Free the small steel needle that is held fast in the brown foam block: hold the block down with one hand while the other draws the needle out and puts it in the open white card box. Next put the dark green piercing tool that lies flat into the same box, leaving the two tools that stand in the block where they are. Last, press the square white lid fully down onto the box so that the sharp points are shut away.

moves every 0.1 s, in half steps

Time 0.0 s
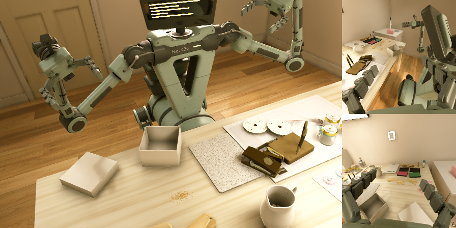C535 R437579391558521421420533450116e391648459 L571578492424528441435468569116e633644541

R500500500500500500460 L500500500500500500460
R506502501500498502460 L501504494502498500460
R518504500500498502460 L502510481501496498460
R540506497499494506500 L505522460503492495500
R565510495500490510500 L510536438506486492460
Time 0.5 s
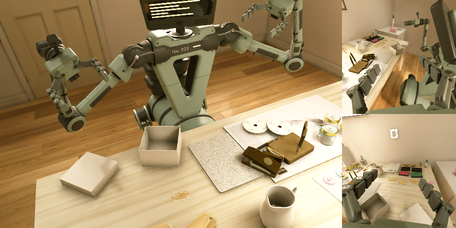C535 R444580391560524424421530447107e390647458 L572581486428531438431468565101e633644542

R583512495501486512460 L510546423508482490460
R592514497501484512460 L512552413509480487460
R597516501499482515460 L513554408509478487460
R600516505499482515460 L513552408509478487460
R596514508501484512460 L512550413507478488466e513468501
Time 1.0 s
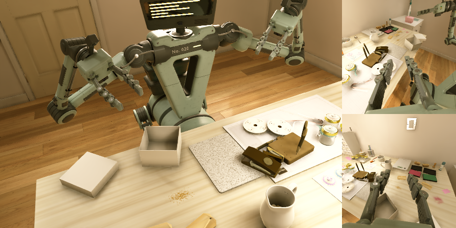C535 R470584391566533433426520436045e385634456 L575596461444545430417472548029e635638546

R593514511501484512460 L513548417507480488500
R586514514499484513462e487416489 L512546421506482490500
R575512513498486511500e514456466 L511540427506482490500
R571512512500486508500e543500440 L508538432506484490500
R578512516502484510500 L509540428506482490500
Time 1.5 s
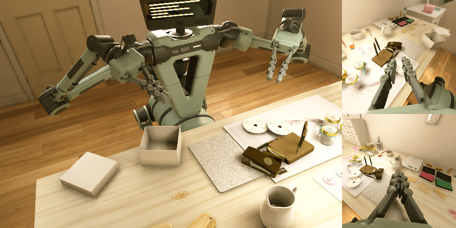C535 R492589394570542442433513427000e386619449 L577608441461555426408477532017e637633538

R588514522501484512500 L512546419508480490500
R595514529499484515500 L511554417508480490500
R596516533499482515500 L506558422506482490500
R590514534501484514500 L503560434506484490500
R580514532501486512500 L498560447504486493500
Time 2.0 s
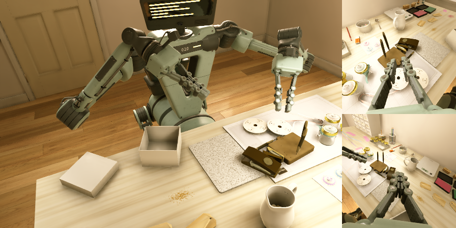C535 R517593402571552453443504418000e410620427 L579623420478563425402485515017e633636521

R562510526500488508500 L497552460502490493500
R541506517499492506500 L496538474501494496500
R521504509 L497522486
R507502504500498500500 L499508496500498500500
hold
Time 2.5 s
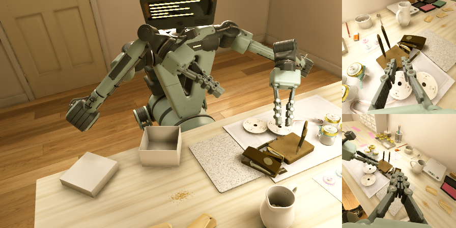C535 R525594405572555457447502415000e420619422 L578631415483564425401487511017e631640517

hold
L500500500
Le505488505
Le518466514
L500500500e525450521
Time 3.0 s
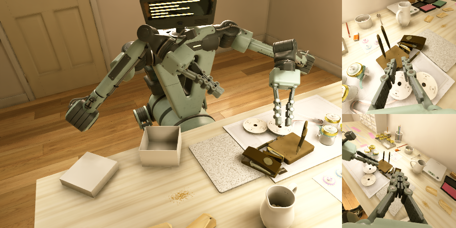C535 R525594405572555457447502415000e419619422 L578631415483564425401487511017e632636519

Le523446519
Le521448520
Le516458517
hold
hold
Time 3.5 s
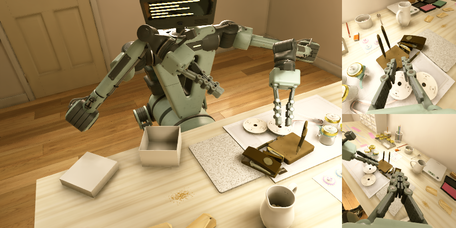C535 R525594405572555457447502415000e419619422 L578631415483564425401487511017e637625523

L500500500
R504500501
R516506498
R530516497502498500500e511496495
R547528497e511490493
R559536498502500500500e516486490 L500500500
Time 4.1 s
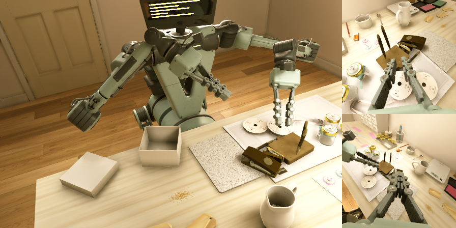C535 R531598405572555458448503415000e422618421 L578631415483564425401487511017e637625523

R569546498502498501500e524482488
R574554501e524480488
R573564503502498501500e528478489
R569570504500496502500e524478490
R561570504499496502500e527480492
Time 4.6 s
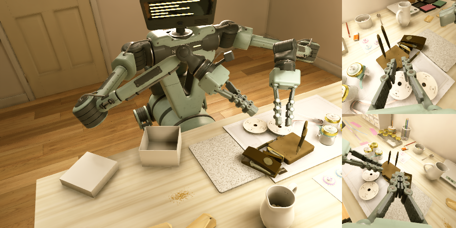C535 R551613405572557460450503414000e430612418 L578631415483564425401487511017e637625523

R551568506499496502500e523484492
R540562505499496502500e521482495
R530552503499496504500e513484495
R517536504e512488497
R509520502499498502500e506496499
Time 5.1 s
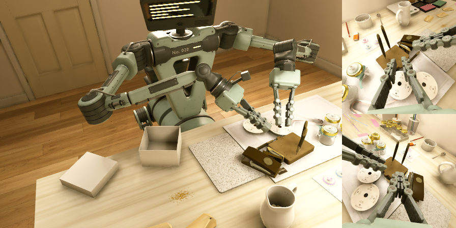C535 R561629406571559462452501412000e435608416 L578631415483564425401487511017e637625522

Re502496500
hold
hold
hold
R505508497 L499506496
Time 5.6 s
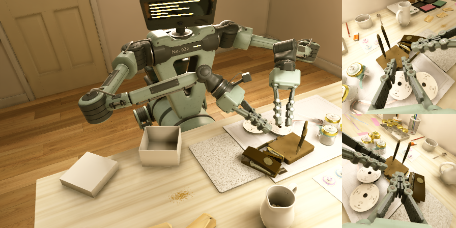C535 R562630406571559462453500412000e435608416 L578631415483564425401487511017e637625523

R511520495 L498514492
R517536492 L497526486
R520544489 L496532484
R518542490 L496530482
R513534493 L496522484
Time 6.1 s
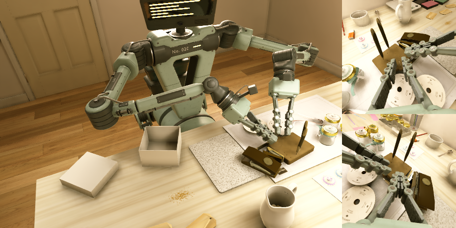C535 R566639404571559462453500412000e439613416 L577638411483564425401487511017e636628521

R507524496e506512501 L497518486
R504518499e500504500 L500514490
R500514500 L499508494
R500512500 L500504498
hold
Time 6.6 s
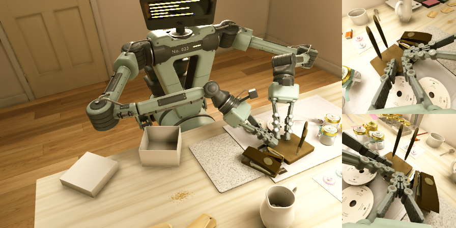C535 R567642403572558462453500412000e439614416 L577640409483564425401487511017e635630520

L500500500500500500483
hold
hold
hold
hold
hold
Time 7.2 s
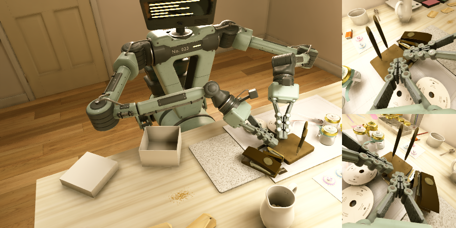C535 R567642403571558462453500412000e439614416 L577640409483564425401487511000e635630520

hold
hold
hold
L502500500
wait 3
L501494496
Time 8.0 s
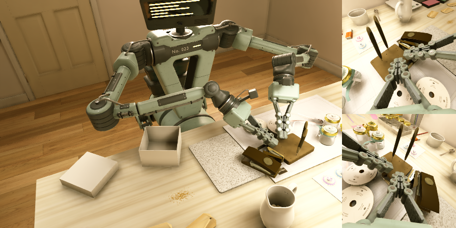C535 R567642403571558462453500412000e439614416 L577640410483564425401487511000e635630520

L500488492
L501482487
L503478487
L503478487
L501482487
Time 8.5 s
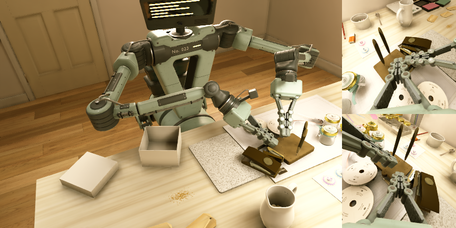C535 R567642403571558462453500412000e439614416 L577635407483564425401487511000e634628516

L500490492
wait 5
L502502500
hold
hold
hold
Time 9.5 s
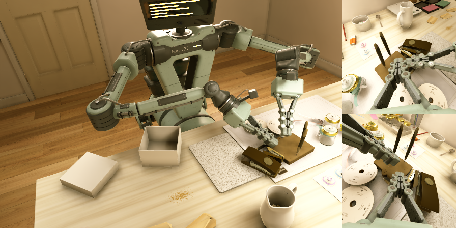C535 R567642403571558462453500412000e439614416 L578634406483564425401487511000e634628515

R495492503 L494494499
R487472507 L487484499
R472440513 L477472499
R460424520500502500500 L469462499
R443420518500506500500 L465458500
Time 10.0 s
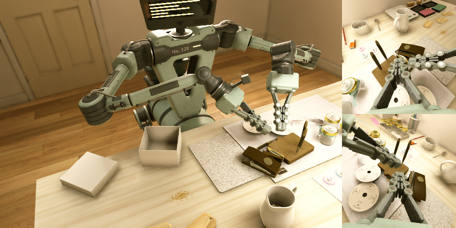C535 R560629407571559461452500412000e435609416 L572627405483564425401487511000e633626510

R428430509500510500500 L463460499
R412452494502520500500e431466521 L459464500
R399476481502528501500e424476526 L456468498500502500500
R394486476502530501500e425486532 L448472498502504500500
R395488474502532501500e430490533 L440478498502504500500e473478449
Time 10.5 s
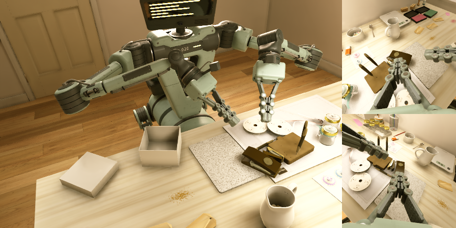C535 R534619404561559447434501425000e416602423 L559618405482565426402487512000e628621498

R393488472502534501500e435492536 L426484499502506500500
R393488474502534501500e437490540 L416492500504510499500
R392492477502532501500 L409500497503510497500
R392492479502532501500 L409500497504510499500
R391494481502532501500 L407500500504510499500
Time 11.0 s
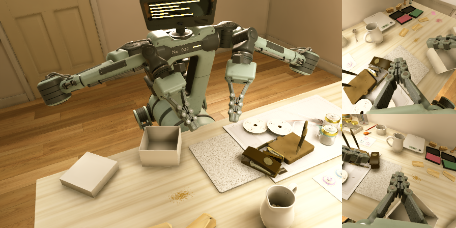C535 R504616397542561433414502448000e398601434 L535616405477568430403488520000e617617482

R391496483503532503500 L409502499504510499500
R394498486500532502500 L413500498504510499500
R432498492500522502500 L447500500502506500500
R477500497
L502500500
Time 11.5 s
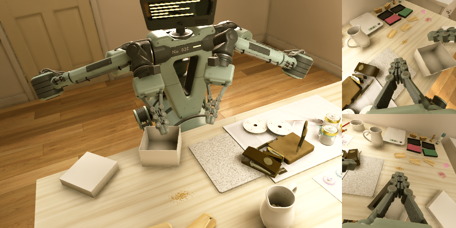C535 R487616395528562427407501465000e387601445 L521616405474570433404488525000e607614472

hold
hold
R492500500500502500500 L507504511506498499510
R479500499500506500500 L516510523512496497500
R461502499500510500500 L525516537521494495500
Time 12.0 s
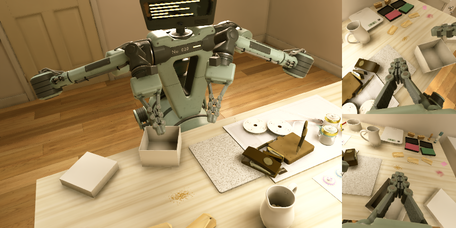C535 R483616395526562426405501468000e386602446 L523618408476574437403488522000e607614473

R444502499500516500500 L537524551529492493500
R426502499502520501500 L541526558533490492500
R415504498502524501500 L541526560535488492500e515470511
R411504497502524500500 L539526559535490490500e525452517
R411502499502524501500e479504534 L541526560535490490500e529444526
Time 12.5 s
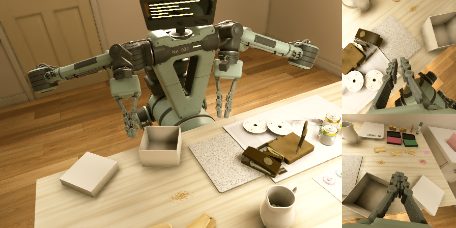C535 R461616395511563423401501487000e377603460 L534625424488591461401491510010e612607476

R411502499500526502500e474504554 L544526562535490492500e527444528
R411504497500524500500e472502562 L543524560535488492500e527444528
R411502499500524500500 L539530561533488492500e521456528
R415502498502524501500 L538538557533490492500e518470524
R423504498502522501500 L534544547529492493500e515486519
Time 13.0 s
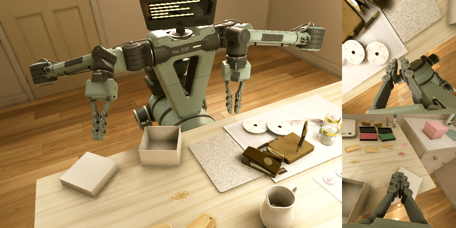C535 R438617394493564423401501510000e370604476 L545634440498599490400497498010e619595484

R436504499500520502500 L525548537521494495500e512502514
R457502500500514502500 L516542525516496496500
R473500500500508500500 L510530514510498498500
R487500499500504500500 L503514505
R496500499 L500504502
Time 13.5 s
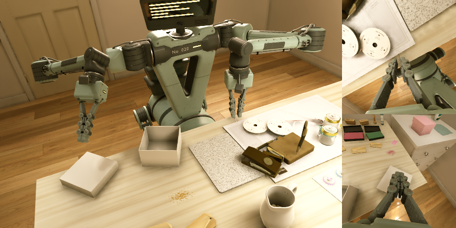C535 R429617394485564425402500519000e369605482 L548642445500600500400500495010e621597486

hold
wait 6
L498508500
L498516499
L500518498
L500518500
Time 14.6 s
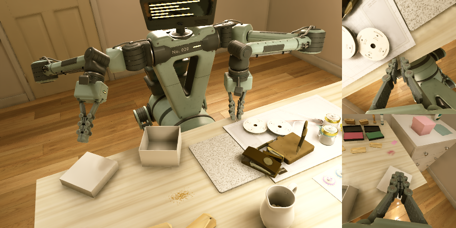C535 R429618394485564425402500519000e369605482 L548645445500600500400500495010e621598486

L500514500
L502512500
hold
hold
L500506498500500500490
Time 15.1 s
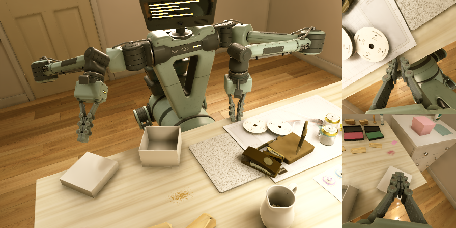C535 R429617394485564425402500519000e369605482 L548646445500600500400500495010e621599486

hold
hold
hold
L500506500
hold
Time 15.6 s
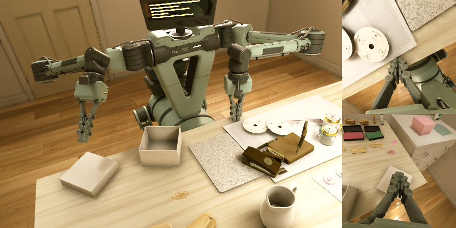C535 R429617394485564425402500519000e369605482 L548647445500600499400500495000e621599486

hold
hold
L500502500
L500496500
L500488500
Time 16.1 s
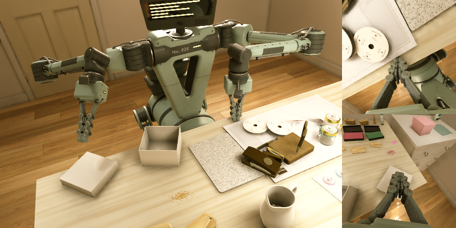C535 R429618394485564425402500519000e369605482 L548647445500600500400500495000e621599486

L500476500
L500470500
L500474500
L500482500
L500490500
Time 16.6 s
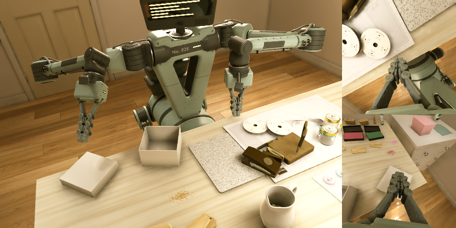C535 R429617394485564425402500519000e369605482 L548640445500600499400500495000e621596486

L500496500
hold
hold
L492490494498502500500
L482480484496504501500
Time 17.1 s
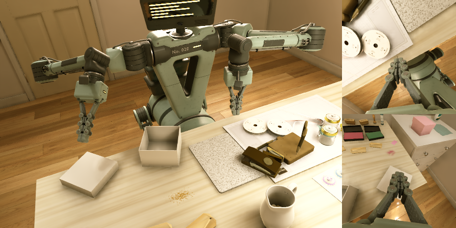C535 R429617394485564425402500519000e369605482 L547638444500600499400500496000e620595485

L469466473492508502500
L456454461488512503500
L444450456486516503500
L437454453485518506500
L429460451483520506500
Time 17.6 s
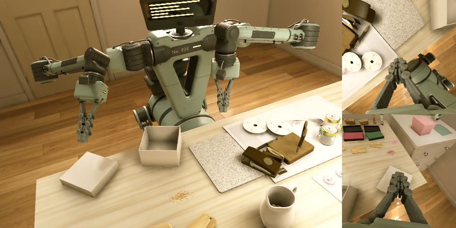C535 R429617394485564425402500519000e369605482 L532626433496599488401497510000e610589477

L420466449481522505500
L412478449481524505500
L407486448479524507500
L404492449477524508500
L402496451477526508500
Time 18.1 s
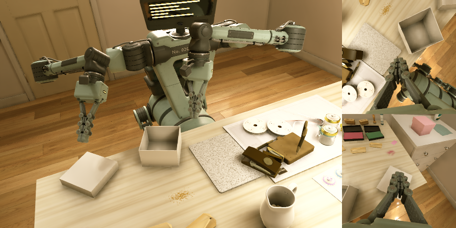C535 R429617394485564425402500519000e369605482 L507621419487595472406497533000e594586466

L404500451477526508500
L406502451477524508500
L416504456479522507500
L430508465483520506500
L451510475487514505500
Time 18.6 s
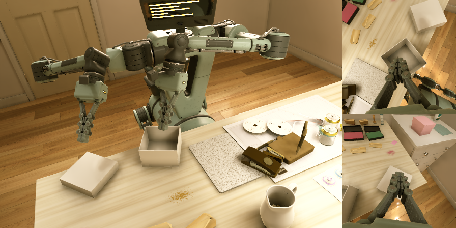C535 R429617394485564425402500519000e369605482 L485622407475588460415499552000e579588460

L467510483490508502500
L486506491496504501500
hold
L500500500
hold
L500502500
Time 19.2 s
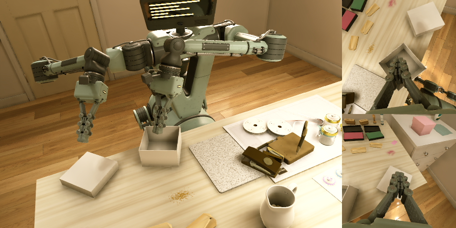C535 R429617394485564425402500519000e369605482 L481623406473587458416500555000e576589459

L500510500
L500522502
L500538502
L500552500
L500558500
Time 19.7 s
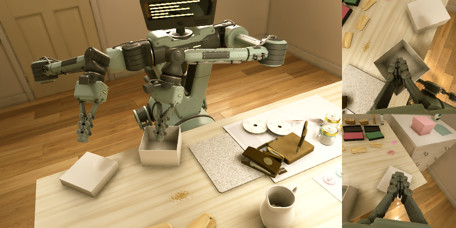C535 R429617394485564425402500519000e369605482 L481633406473587458416500555000e577593458

L500556502
L500546502
L500536500
L500526500
L500520500500500500510
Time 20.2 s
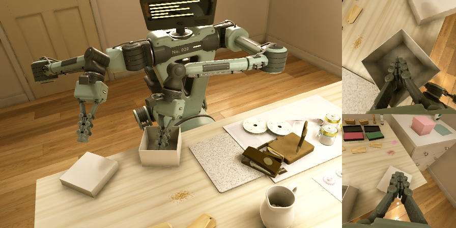C535 R429617394485564425402500519000e369605482 L481643406473587458416500555000e578599458

hold
L500502500
hold
hold
hold
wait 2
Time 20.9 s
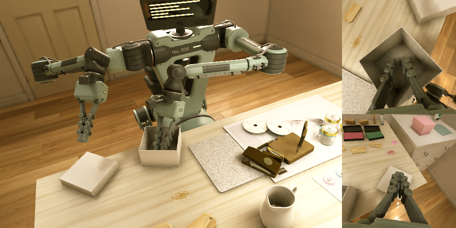C535 R429617394485564425402500519000e369605482 L481644406473587458416500555016e578600458

L500486500
L500470502
L501444504
L503424503
L509416504500502500500
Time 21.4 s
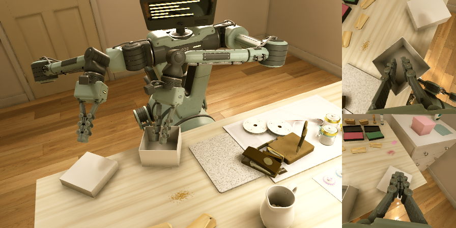C535 R429617394485564425402500519000e369605482 L482630407473587458416500555016e578594458

L519424504500504500500
L545450499499508502500
L569478498499512502500
L591498495499514502500
L602506496497516503500
